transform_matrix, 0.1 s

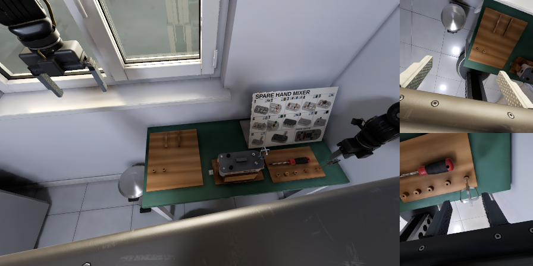R 308 -642 169, 0 0 -100, -6 -100 0, 52. L 531 252 481, 0 0 -100, 0 -100 0, 110. Base. Camera 119 -13 802, 54 -10 -84, -18 -98 0
right matrix: 0.998 -0.065 0.004 0.308 -0.065 -0.998 0.001 -0.642 0.004 -0.001 -1.000 0.169; gripper: 0.052
left matrix: 1.000 0.000 0.000 0.531 0.000 -1.000 0.000 0.252 0.000 0.000 -1.000 0.481; gripper: 0.110
base: 0.000 0.000 0.000

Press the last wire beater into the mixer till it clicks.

right matrix: 0.998 -0.064 0.024 0.306 -0.065 -0.998 0.015 -0.644 0.023 -0.016 -1.000 0.161
left matrix: 1.000 0.000 0.000 0.531 0.000 -1.000 -0.001 0.252 0.000 0.001 -1.000 0.481
